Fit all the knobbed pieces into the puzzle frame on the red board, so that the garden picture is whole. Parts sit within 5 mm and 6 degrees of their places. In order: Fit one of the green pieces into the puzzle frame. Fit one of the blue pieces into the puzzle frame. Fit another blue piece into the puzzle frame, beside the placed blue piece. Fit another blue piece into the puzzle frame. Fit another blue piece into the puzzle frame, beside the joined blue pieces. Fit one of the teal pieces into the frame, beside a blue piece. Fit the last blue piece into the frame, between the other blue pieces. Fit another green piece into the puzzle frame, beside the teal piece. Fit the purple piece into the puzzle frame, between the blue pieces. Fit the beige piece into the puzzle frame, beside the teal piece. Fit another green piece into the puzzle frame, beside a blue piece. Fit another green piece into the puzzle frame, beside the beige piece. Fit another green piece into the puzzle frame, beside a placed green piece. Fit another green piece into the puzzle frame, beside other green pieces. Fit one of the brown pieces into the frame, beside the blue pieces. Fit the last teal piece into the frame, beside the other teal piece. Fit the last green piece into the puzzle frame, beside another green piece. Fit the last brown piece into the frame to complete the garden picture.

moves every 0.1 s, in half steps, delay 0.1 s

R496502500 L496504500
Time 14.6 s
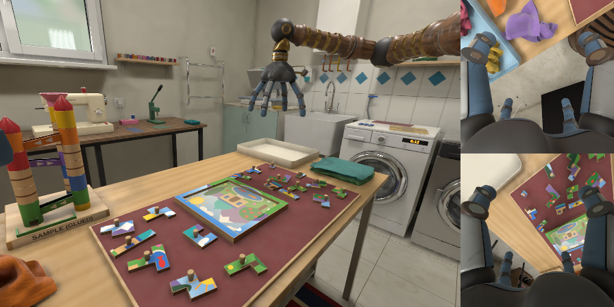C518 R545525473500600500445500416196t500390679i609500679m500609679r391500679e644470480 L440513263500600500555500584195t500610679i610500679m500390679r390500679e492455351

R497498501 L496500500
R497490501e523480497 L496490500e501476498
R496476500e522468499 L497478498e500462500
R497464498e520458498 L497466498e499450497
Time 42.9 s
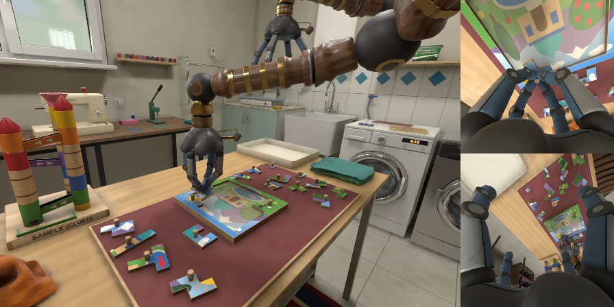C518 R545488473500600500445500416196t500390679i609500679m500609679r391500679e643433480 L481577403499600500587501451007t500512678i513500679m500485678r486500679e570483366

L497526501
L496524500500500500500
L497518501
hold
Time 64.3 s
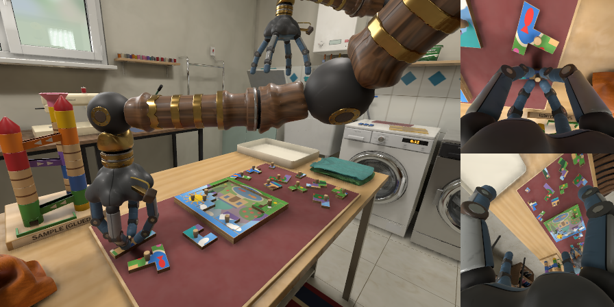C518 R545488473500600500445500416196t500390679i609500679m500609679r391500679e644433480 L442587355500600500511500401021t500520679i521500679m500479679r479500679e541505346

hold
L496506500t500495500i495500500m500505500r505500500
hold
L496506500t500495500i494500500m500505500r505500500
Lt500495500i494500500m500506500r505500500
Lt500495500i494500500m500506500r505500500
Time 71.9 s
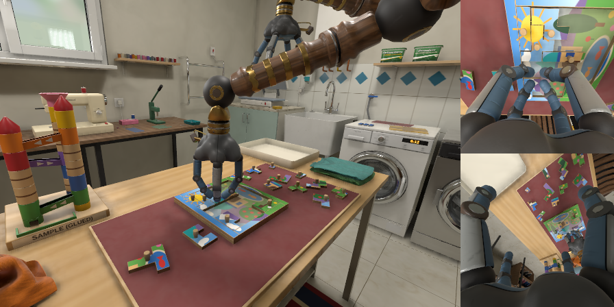C518 R545488472500600500445500416196t500390679i609500679m500609679r391500679e643433480 L490577390500600501499499600022t500521679i521500679m500479679r479500679e580466372

L457508399e499506497
L465514417500498500500
L472522440
L482530467
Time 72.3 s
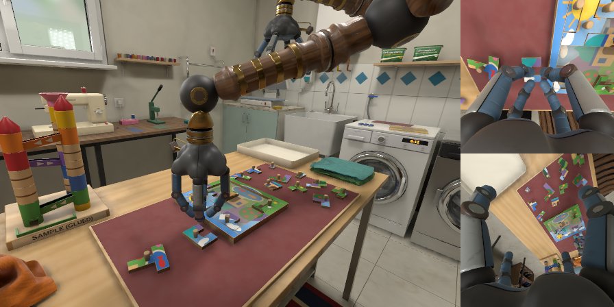C518 R545488473500600500445500416196t500390679i609500679m500609679r391500679e644433480 L481579366500600501497499600022t500521679i521500679m500479679r479500679e573471371

L491536488
L497536498
L498530499
L497520501
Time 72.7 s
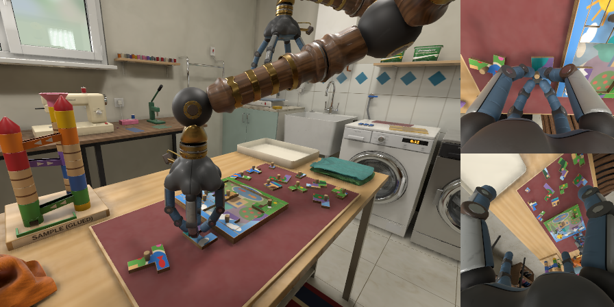C518 R545488473500600500445500416196t500390679i609500679m500609679r391500679e644433480 L480585363500600500498500600022t500521679i521500679m500479679r479500679e571475370

L496512502
hold
hold
hold
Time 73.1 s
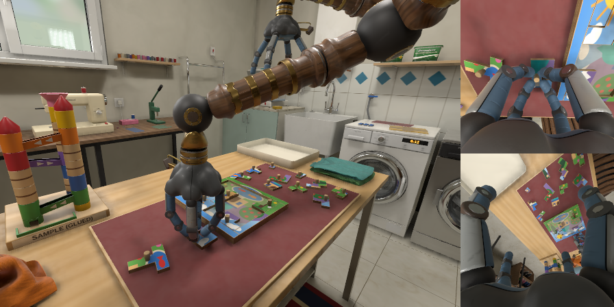C518 R545488473500600500445500416196t500390679i609500679m500609679r391500679e644433480 L480587363500600500497500600022t500521679i521500679m500479679r479500679e571476369

L496504500t500495500i494500500m500506500r505500500
L497506498
Lt500495500i494500500m500506500r506500500
Lt500495500i493500499m500507499r506500499
Lt500495500i494500499m500506499r506500499
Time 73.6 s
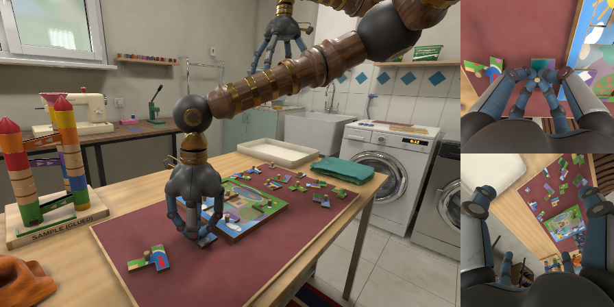C518 R545488473500600500445500416196t500390679i609500679m500609679r391500679e644433480 L480587363500600501497499600011t500515679i515500680m500485680r484500679e571476369

Lt500499499i496500498m500504498r503500498
L497502501t500495496i491500494m500509494r509500495
L496496500t500491494i486500491m500515491r514500492
L496480500t500490494i484500491m500515491r515500491
L496464502i485500491
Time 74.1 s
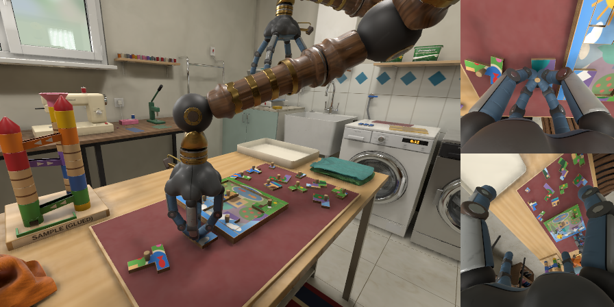C518 R545488473500600500445500416196t500390679i609500679m500609679r391500679e644433480 L480586363500600500497500600008t500514678i513500679m500487679r486500679e571476369

L500456507498506499500
L502458513498518499500
L506470526500540500500e546482504
L511484541500560500500e550496497
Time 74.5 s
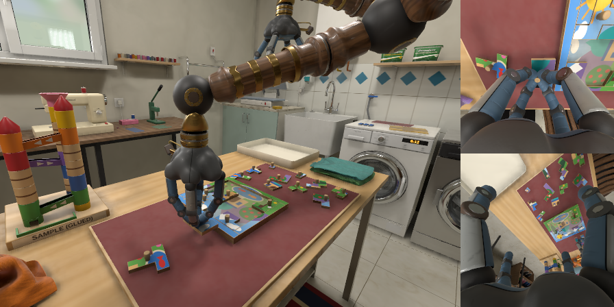C518 R545488473500600500445500416196t500390679i609500679m500609679r391500679e644433480 L480576365500600500508500600007t500514678i513500679m500487679r486500679e575471371

L515496555500578500500e553512489
L517502563500590500500e551522483
L517504563500594500500e549524482
L518506564501594498500e545522482
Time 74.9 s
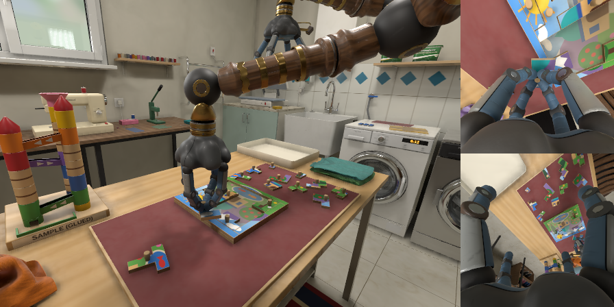C518 R545488473500600500445500416196t500390679i609500679m500609679r391500679e643433480 L484574377500600500565500576007t500514678i513500679m500487679r486500679e581477368

L517506563501592498500e541522482
L516506560500588500500e538520483
L514512547500572500500
L509518536501552498500
